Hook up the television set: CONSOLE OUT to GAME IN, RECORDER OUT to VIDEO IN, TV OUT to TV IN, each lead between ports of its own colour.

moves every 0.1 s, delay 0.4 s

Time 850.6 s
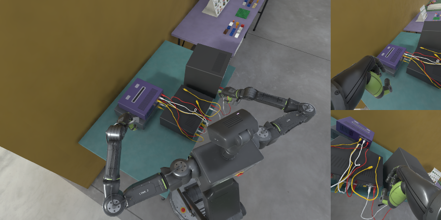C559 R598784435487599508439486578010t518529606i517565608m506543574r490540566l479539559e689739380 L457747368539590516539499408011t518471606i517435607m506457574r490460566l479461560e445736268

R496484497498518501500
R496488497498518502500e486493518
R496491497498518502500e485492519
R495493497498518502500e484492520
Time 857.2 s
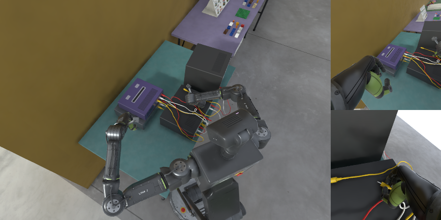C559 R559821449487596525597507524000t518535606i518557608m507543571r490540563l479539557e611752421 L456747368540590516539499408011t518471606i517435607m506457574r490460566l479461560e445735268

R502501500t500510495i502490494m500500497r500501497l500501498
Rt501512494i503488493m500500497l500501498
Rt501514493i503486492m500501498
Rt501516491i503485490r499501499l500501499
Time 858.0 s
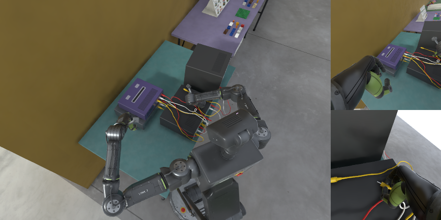C559 R559821449487596525597507524000t518535606i518556609m507544563r490541557l479541552e611753421 L456747368540590516539499408011t518471606i517435607m506457574r490460566l479461560e445735268

R502492499t501515492i503485491
Rt500510495i502489494m500501499r500501499
Rt501509495i502490494
Rt501509495
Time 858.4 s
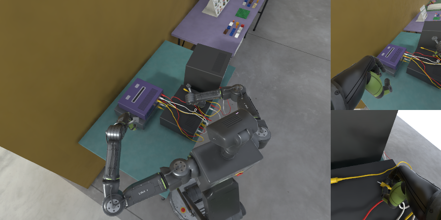C559 R559819449487596525597507524000t518535606i518556609m507545563r490542556l478542551e611751422 L457747369540590516539499408011t518471606i517435607m506457574r490460566l479461560e445735268

R501497499m500500501
R503486499500498500500
R505473498501495499500
R512464495501491497500
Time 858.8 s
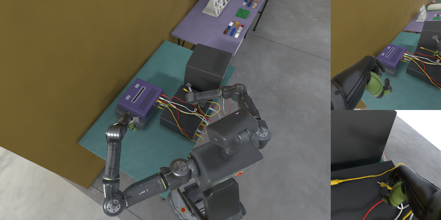C559 R559818449487596525597507524001t518535607i518556609m507545562r490543555l478542551e612751422 L457747368540590516539499408011t518471606i517435608m506457574r490460566l479461560e445735268

R520461491502487495500
R528470488502484494500t501510495
R533481486502483493500t501512494i502488493
R537490484503483493500t501514492i502486491
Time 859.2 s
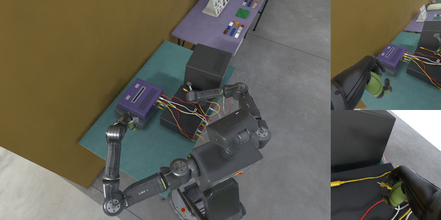C559 R560810448487596525595505529001t518534607i519556609m507545563r490543555l478542551e616746422 L456747368540590516539499408011t518471606i517435608m506457574r490460566l479461560e445735268

R539495483504483494500t502516491i503485490
R540499482504484495500t502518490i502483489
R540504482504484495500t502519488i503482487e541495489
R537511484504485495500
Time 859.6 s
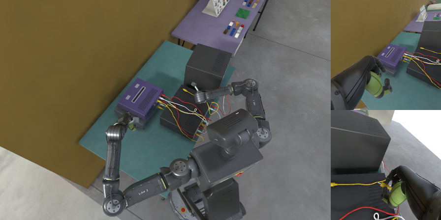C559 R570799443489596525587497549001t518535607i519556609m507545563r490543555l478542551e626740422 L457747368540590516539499408011t518471606i517435607m506457574r490460566l479461560e445735268

R532518486504486496500
R526527488503488497500
R520533490503491497500
R514540493502492498500e514531490
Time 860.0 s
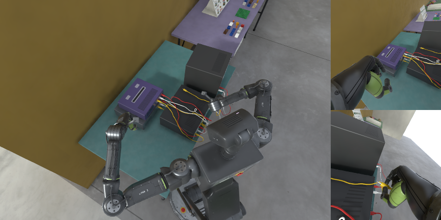C559 R589800435490595530569485571001t518535607i519556609m507545563r490543555l478542551e648737417 L457747368540590516539499408011t518471606i517435607m506457574r490460566l479461560e445735268

R510546495502493499500t501515491i503485490e514541487
R505546498502494499500t501512494i502488493m500500499e509540488
R499542501502495499500t502514492i503487491e500534492
R495535503502497500500t502516491i502485490e495528495
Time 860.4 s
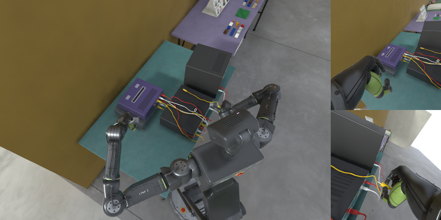C559 R599813430490594533555478580001t518535607i519556609m507545563r490543555l478542551e657747412 L457747368539590516539499408011t518471606i517435607m506457574r490460566l479461560e445735268

R493526504501498500500t502518489i501483488e493522496
R495513502t502519488i504482488m500500501
R499503500
Ri504482487
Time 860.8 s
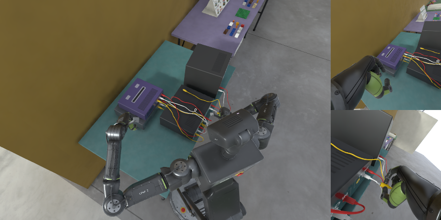C559 R601831430490594534548475584001t518535607i521556609m507546562r490543555l478542551e659759409 L457747368539590516539500408011t518471606i517435607m506457574r490460566l479461560e445736268

R501499500
hold
hold
hold
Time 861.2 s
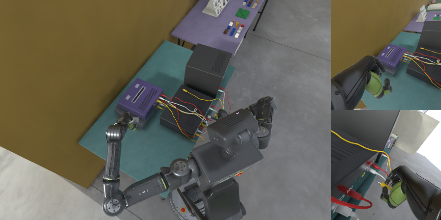C559 R599838431489593534547474585001t518535607i519556609m507545563r490543555l478542551e657765408 L457747368539590516539499408011t518471606i517435607m506457574r490460566l479461560e445735268

R496499502
R490499506500499500500
R486498508500498500500
R485498509500498499500
